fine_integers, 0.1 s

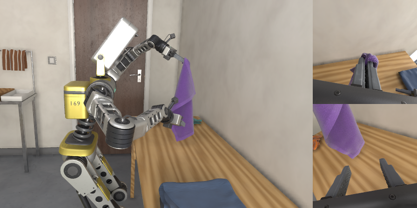R 425 -113 992, 55 69 -47, 79 -62 1, 60. L 491 112 1286, 81 -35 -47, -39 -92 0, 3. Base. Camera 167 -1209 1363, 13 96 -24, 99 -12 5
42499,-11320,99225,-21257,-10355,-12854,5963,49098,11162,128601,24815,-5134,14864,305,0,0,0

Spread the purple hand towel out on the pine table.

42494,-11319,99225,-21257,-10358,-12856,5963,49078,11161,128618,24802,-5151,14870,113,-8,0,0
